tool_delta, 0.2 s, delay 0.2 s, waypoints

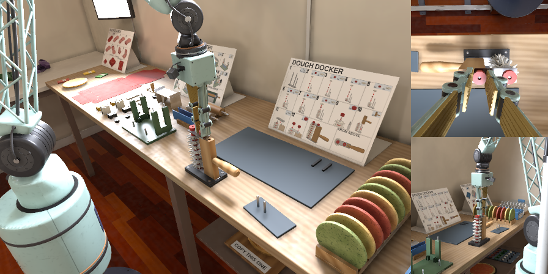R -71 473 888, 0 100 -1, -51 0 86, 23. Camera 672, -6 50 87, 99 13 0

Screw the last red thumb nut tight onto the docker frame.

R500500500500500540490
